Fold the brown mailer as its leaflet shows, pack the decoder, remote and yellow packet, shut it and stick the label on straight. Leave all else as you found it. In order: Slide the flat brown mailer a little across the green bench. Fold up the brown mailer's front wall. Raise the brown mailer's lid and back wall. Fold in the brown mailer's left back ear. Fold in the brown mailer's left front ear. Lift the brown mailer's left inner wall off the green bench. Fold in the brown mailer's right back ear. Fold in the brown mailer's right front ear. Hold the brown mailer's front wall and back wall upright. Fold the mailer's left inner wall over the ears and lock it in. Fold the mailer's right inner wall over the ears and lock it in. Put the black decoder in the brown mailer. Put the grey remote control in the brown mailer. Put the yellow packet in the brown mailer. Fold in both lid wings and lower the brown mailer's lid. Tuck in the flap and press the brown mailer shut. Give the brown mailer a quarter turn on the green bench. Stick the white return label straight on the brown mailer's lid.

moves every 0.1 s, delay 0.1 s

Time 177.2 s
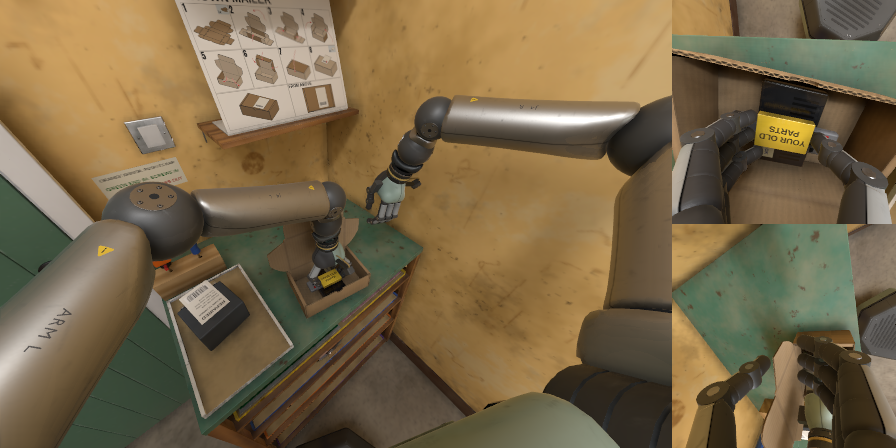C542 R527606383473594522537531412030t500475645i523523647m500523647r477522647e599527315 L494647353501600504421503439066t500540644i523460647m500457647r477466646e442548303 E484541

Lt500514501i500494500m500494500r500488501
Lt500514501m500499500
Lt500512500
Lt500508500i500499500m500502500r500498500
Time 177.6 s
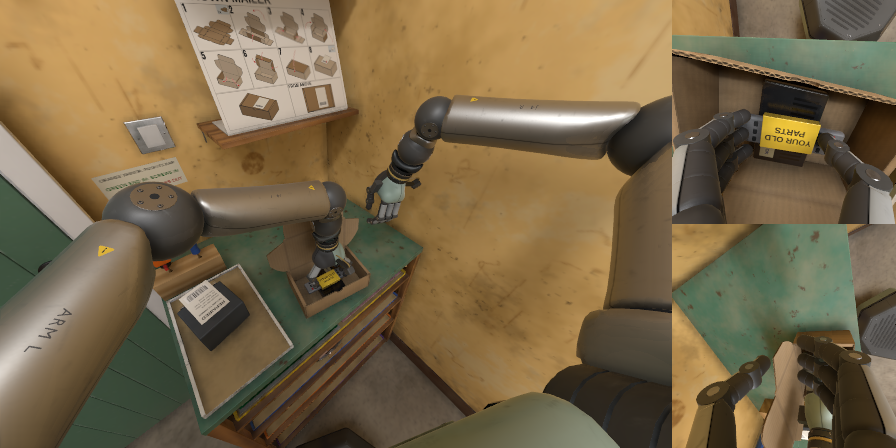C542 R527606383473594522537531412030t500475645i523523647m500523647r477522647e599527315 L494647353501600504421503439083t500553645i523454647m500452647r477455647e442548303 E484541

hold
Lt500496501
L499501499t500491501i500502500r500501500
L499500499t500486501i500504500m500502500r500503500
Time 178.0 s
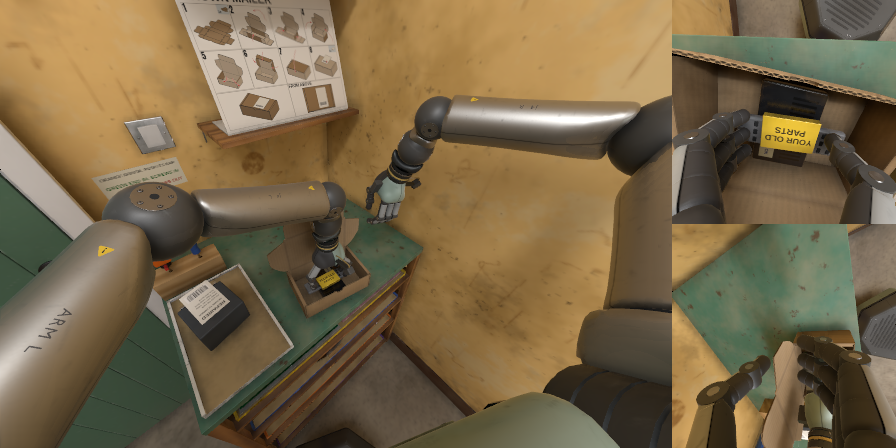C542 R527606383473594522537531412030t500475645i523523647m500523647r477522647e600527315 L494647353501600504421503439085t500556645i523453647m500453647r477454647e442548303 E484541

L499500499t500484500i500505500m500503500r500505500
hold
Lm500503500r500502500
Lt500495500i500499500r500499500
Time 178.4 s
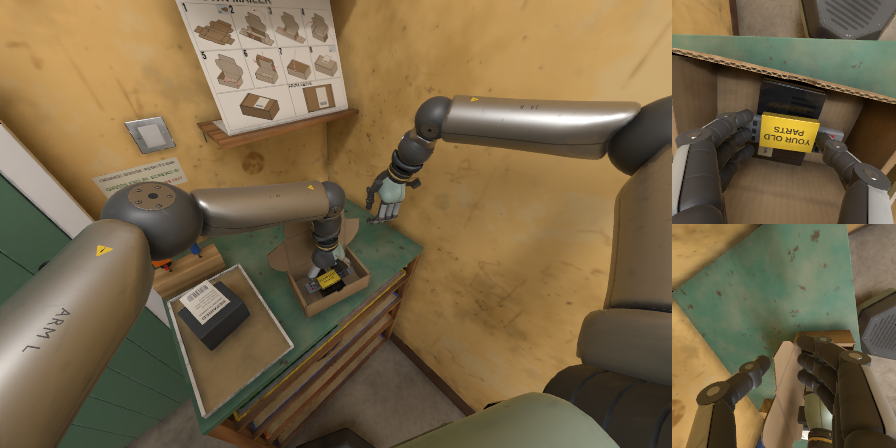C542 R527606383473594522537531412030t500475645i523523647m500523647r477522647e600527315 L494647353501600504421503439070t500544645i523458647m500456647r477458647e442548303 E484541

L500499499t500503500i500497500m500500499r500497500
L499491498t500506500i500496500m500497500r500496500
L499486498t500507500m500497500
Lt500504500
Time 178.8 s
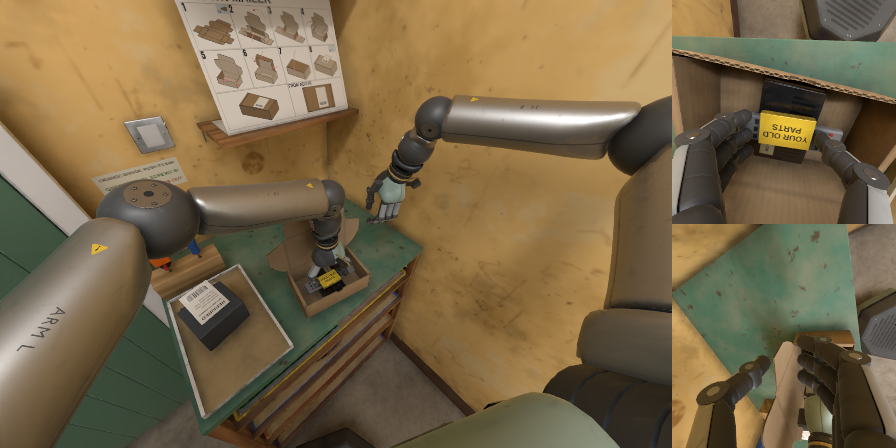C542 R527606383473594522537531412030t500475645i523523647m500523647r477522647e600526315 L494644353502600505421504439075t500547645i523455647m500455647r477455647e440546302 E484541

L499497498t500501500
hold
hold
R499499499 L499497498
R499498499 L499494498
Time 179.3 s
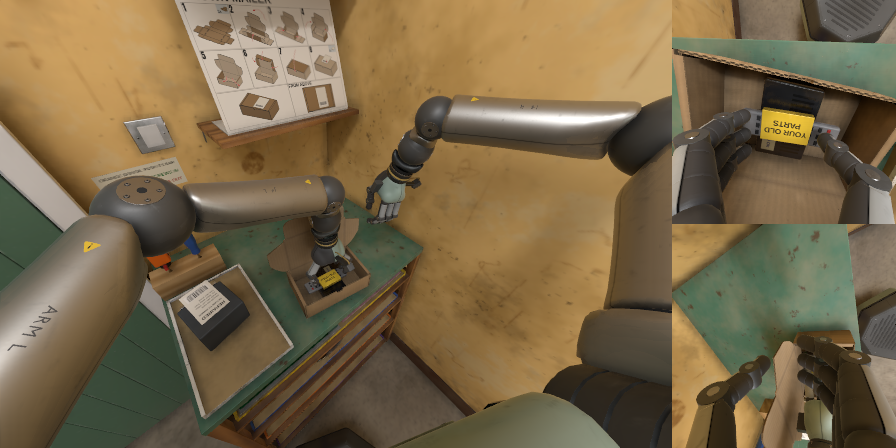C542 R527606383473594522537531412030t500475645i523523647m500523647r477522647e600526315 L494643353502600505421504439077t500548645i523454647m500454647r477454647e440545302 E484541

L499488498
L499481498
L499483499
hold
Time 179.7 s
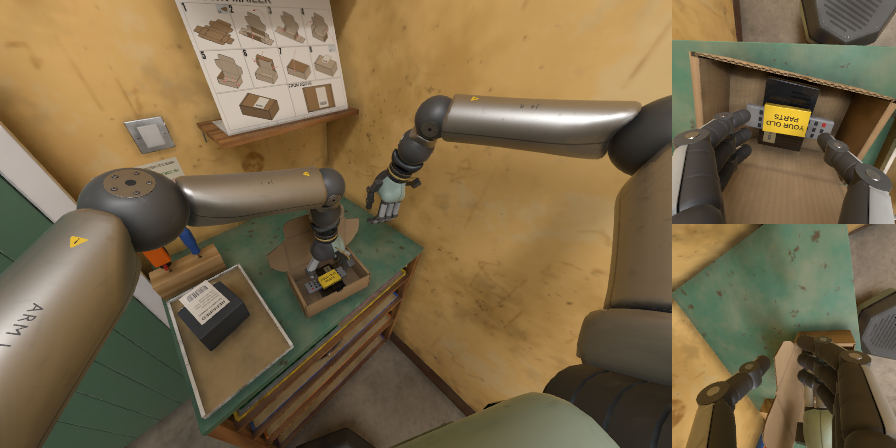C542 R527606383473594522537531412030t500475645i523523647m500523647r477522647e600526315 L494637353502600505421504439077t500548645i523454647m500454647r477454647e439542302 E484541

R499499499
hold
hold
R499497498 L499497498
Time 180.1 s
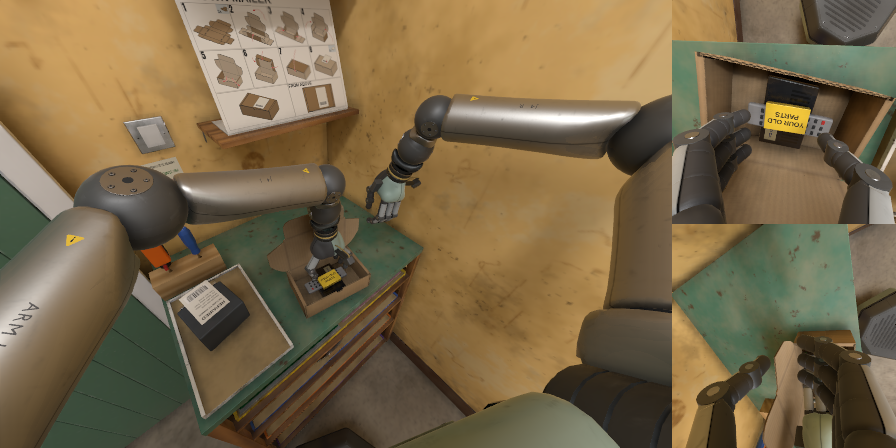C542 R527606383473594522537531412030t500475645i523523647m500523647r477522647e599526315 L494637353502600505421504439077t500548645i523454647m500454647r477454647e440542302 E484541

R499493498e498494501 L499493498e502494500
R499487498e498488502 L499487498e503488500
R499481498e498483502 L499482498e503484501
R500477498e498480502 L500477498e503481500
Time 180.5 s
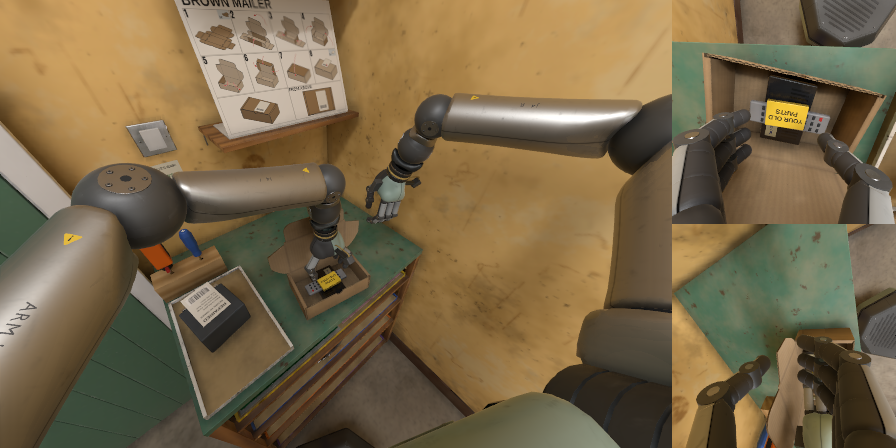C542 R527605383473594522537531412030t500475645i523523647m500523647r477522647e599526315 L494637353502600505421504439077t500548645i523454647m500454647r477454647e439541302 E484541

R500473499e498478501 L500473498e502478500
R499474499e498478501 L499474499e502478500
R499475498e497478501 L499476499e503479500
R499479498e498480502 L499479499e503482500
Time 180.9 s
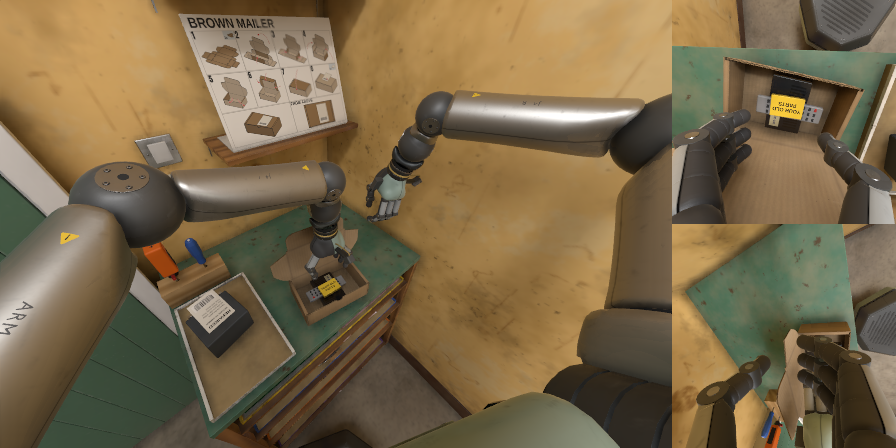C542 R527604383473594522537531412030t500475645i523523647m500523647r477522647e599525315 L494635353502600505421504439077t500548645i523454647m500454647r477454647e439541301 E484541

R499480499e498481502 L499480498e503482501
R499479499e498480502 L499479498e502481500
R499478498e498480502 L499478498e502481500
R499477498e498479502 L499478498e503480500
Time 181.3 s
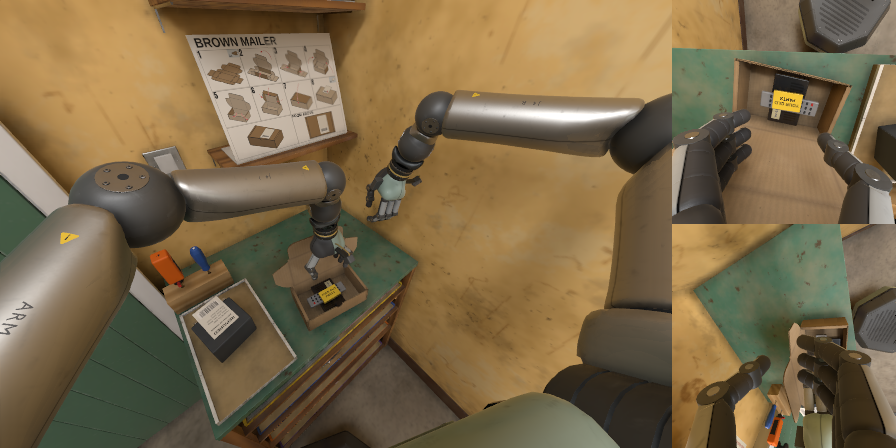C542 R527604383473594522537531412030t500475645i523523647m500523647r477522647e599527315 L494635353502600505421504439077t500548645i523454647m500454647r477454647e439542301 E484541

R500477498e498479502 L499478498e503480500
R500478498e498480502 L499479499e503481500
R499479499e498480502 L499479499e503481500
R499479499e497479502 L500478498e503480500
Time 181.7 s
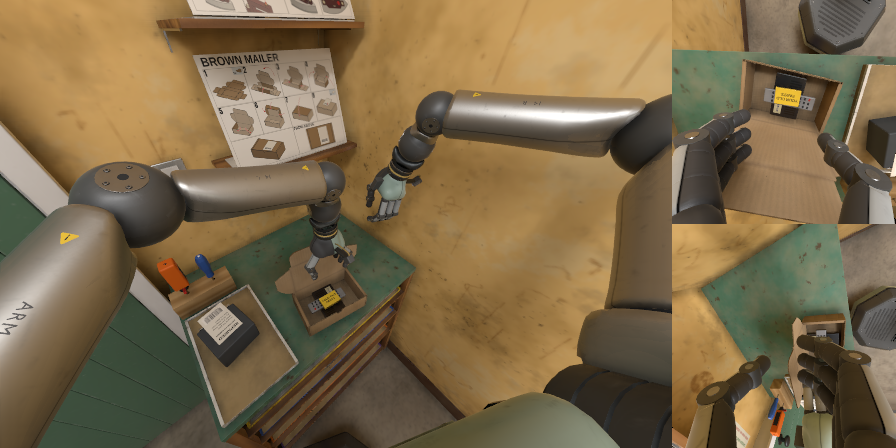C542 R527604383473594522537531412030t500475645i523523647m500523647r477522647e599526315 L494635353502600505421504439077t500548645i523454647m500454647r477454647e439541301 E484541

R499479498e497480502 L499479498e503481500
R499479498e498481502 L499480498e503483500
R499479498e498481502 L499479498e503482500
R499480498e498481502 L499480498e503482500
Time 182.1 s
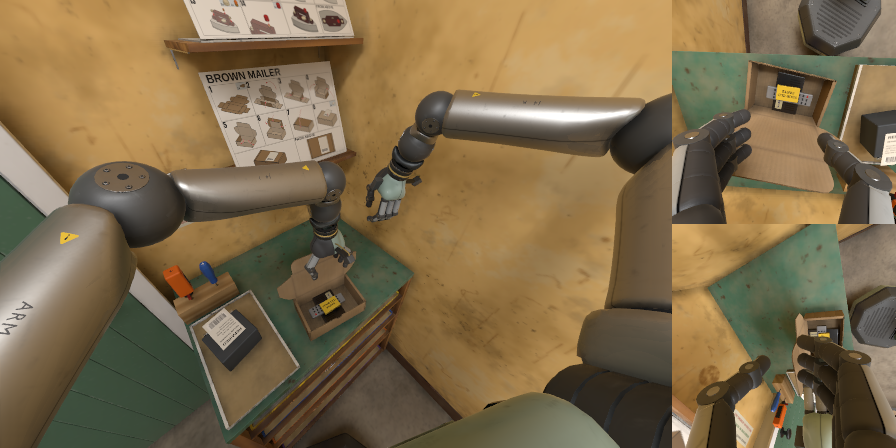C542 R527604383473594522537531412030t500475645i523523647m500523647r477522647e599526315 L494635353502600505421504439077t500548645i523454647m500454647r477454647e439541301 E484541

R499483498e498482503 L499483499e503484501
R499488499e498486503 L499489498e503488501
L499495498
hold
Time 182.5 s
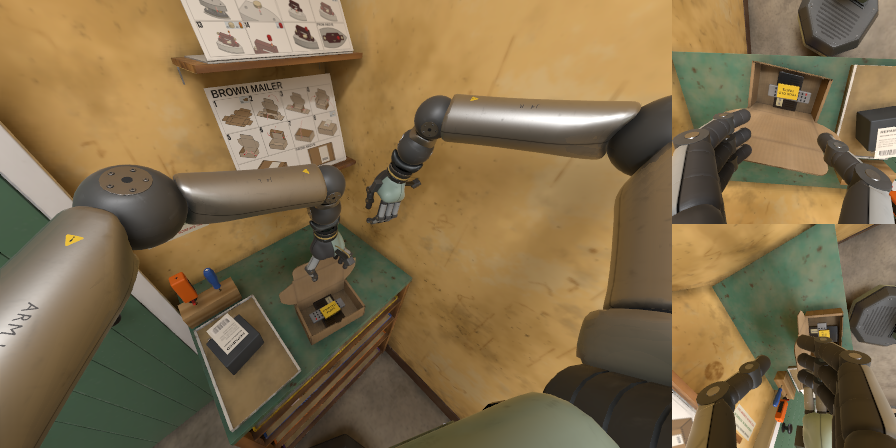C542 R527606383473594522537531412030t500475645i523523647m500523647r477522647e599527315 L494637353502600505421504439077t500548645i523454647m500454647r477454647e439542302 E484541

R500498498
hold
hold
R497506498 L493502495501506501500t500499500i500501500m500501500r500501500
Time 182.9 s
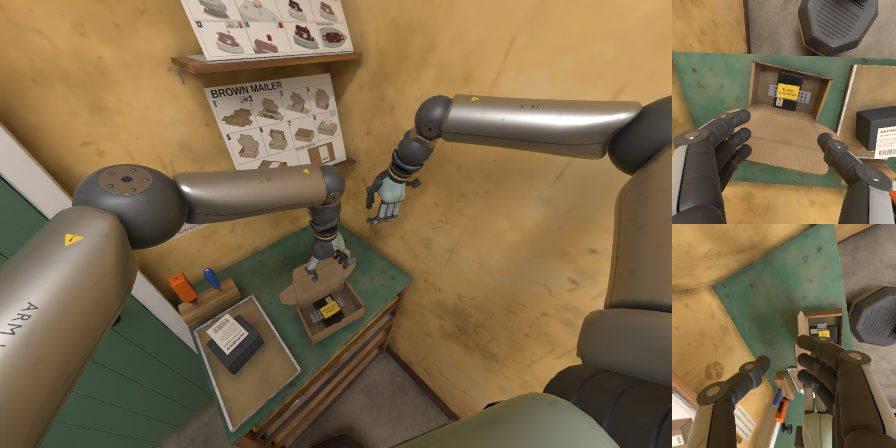C542 R527606383473594522537531412030t500475645i523523647m500523647r477522647e600526315 L494637353502600505421504439077t500548645i523454647m500454647r477454647e439542301 E484541

R496515498 L486507492502514503500t500495500i500504500m500504500r500504500
R494525498500499500500 L477509491503522505500t500492500i500508500m500507500r500507500
R492532498 L472509490503528506500t500489500i500511500m500510500r500510500
R492536497501499500500 L469509490503530507500t500489500i500512500m500511500r500511500
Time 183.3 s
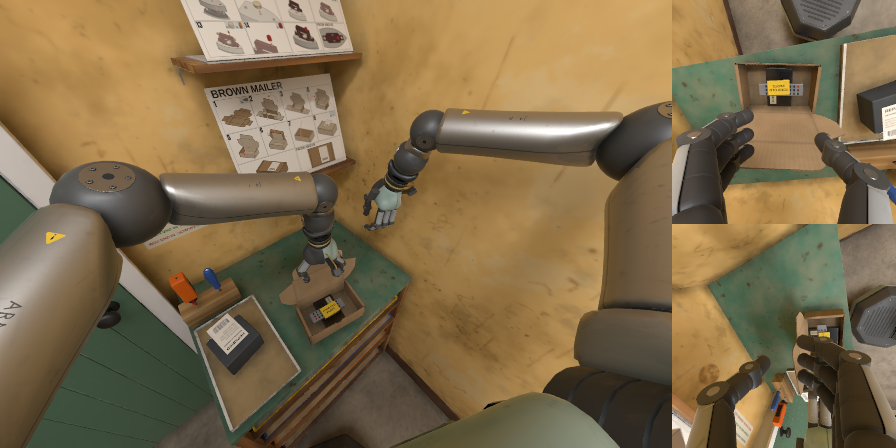C542 R525616383473594522537531413030t500475645i523523647m500523647r477522647e598531318 L485641350497600509406501466064t500542645i523461647m500460647r477460647e432540301 E484541

R492535497501499500500 L469509490504530507500t500489500i500512500m500512500r500512500
R493534497e491513509 L471508491504531507500t500488500i500512500m500512500r500512500e484488495
R493535497501499500500e489513510 L472508491503531507500t500489500i500505500m500506500r500506500
R493534498 L472508492504530507500t500495500i500505500m500506500r500505500
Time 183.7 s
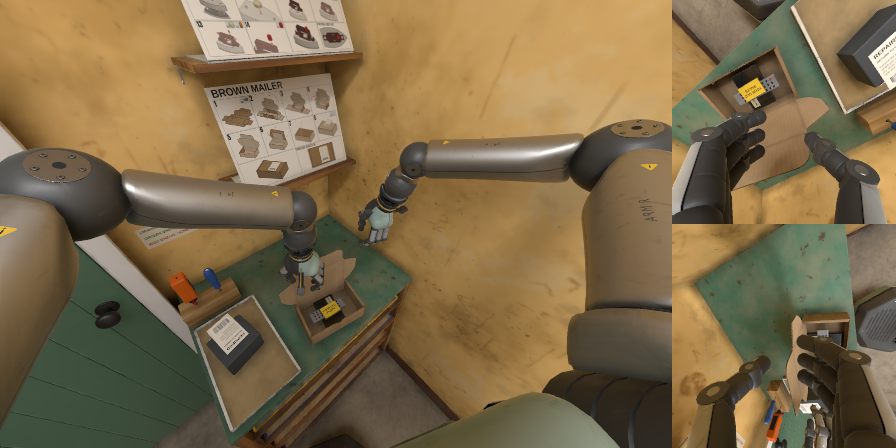C542 R522632382472594522539532413030t500475645i523523647m500523647r477522647e596537321 L472645347493598517401491512039t500530645i523474647m500473647r477473647e425534299 E484541

R493535498500499500500 L472509493504530507500t500495500i500503500m500504500r500504500
R493535498 L474510494504530508500t500497499m500503499r500503499e481500495
R492533498 L477511495503530507500t500498500r500502500e478508496
R494527498501499501500 L481514497503531507500t500498500i500501500m500502500r500502500e475517497
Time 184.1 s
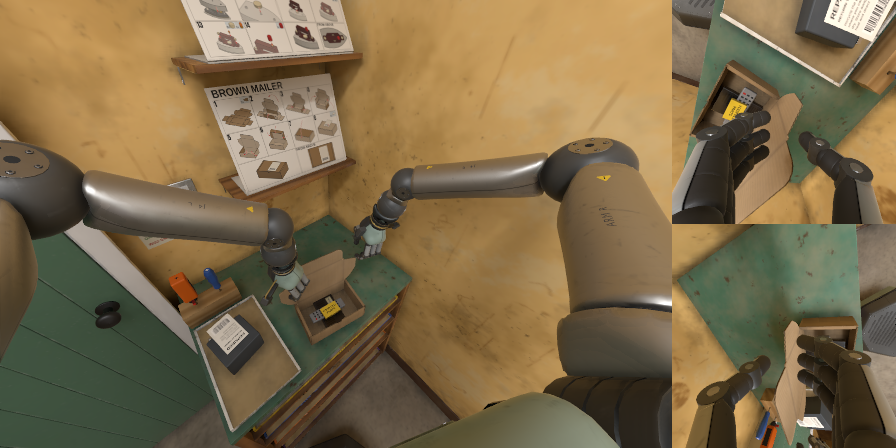C542 R519648382472594521540531414030t500475645i523523647m500523647r477522647e591545325 L462649345493596526418479553031t500526645i523476647m500477646r477477647e415534296 E484541

R495519497e497519504 L485515499504529507500t500499500m500501500r500501500e479521498
R498509498e499516502 L492510499503518504500e488514499
R500502498 Le496507500
hold
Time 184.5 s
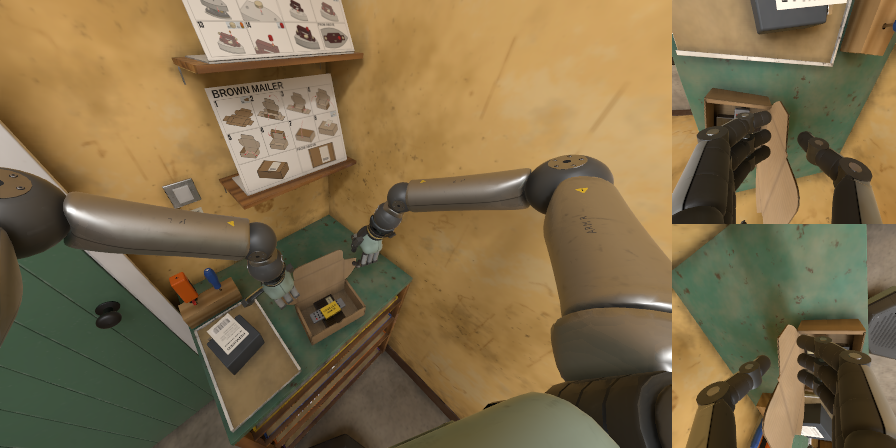C542 R519654382471593522540532414030t500475645i523523647m500523647r477522647e592550326 L458654345495595531437472572030t500525645i523477647m500478646r477478647e409539295 E484541

Lm500499500
R499500499t500502500i500498500m500498500r500498500 L499500499500500500500t500498500i500502500m500501500r500502500
R496508501500501499500t500505500i500495500m500495500r500495500 L499509501500501500500t500495500i500505500m500505500r500505500
R493517503499501499500t500505500i500495500m500495500r500495500 L499518503i500505500
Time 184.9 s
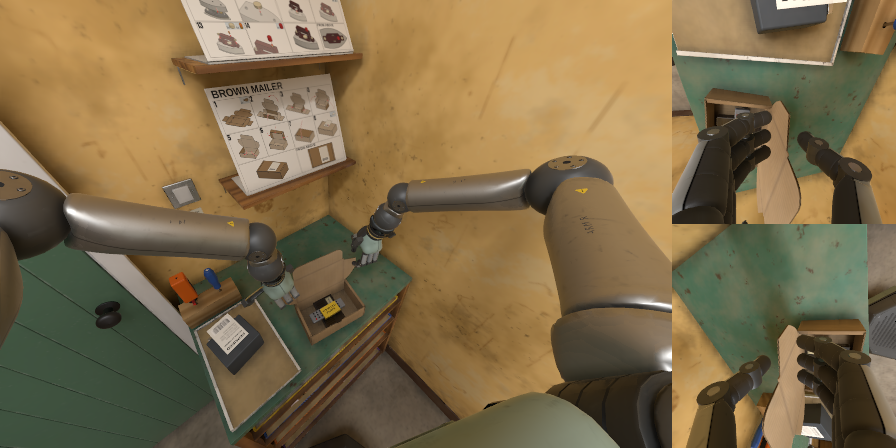C542 R518657382472594522540532414025t500478645i523521647m500521647r477520647e590551327 L458657346495595531437472573025t500522645i523480647m500480646r477480647e409541296 E484541

R493520504t500501500i500499500m500499500r500499500 L498520504500501500500t500495500i500504500
R494518504t500506498i500497499m500497499r500497499 L498519505t500496498i500502499r500502499
R495514502t500502500i500498500m500498500r500498500 L499515504t500499500i500501500r500501500
R496512500t500505500i500495500m500495500r500495500 L500512502t500497500i500504500m500504500r500504500e501515502
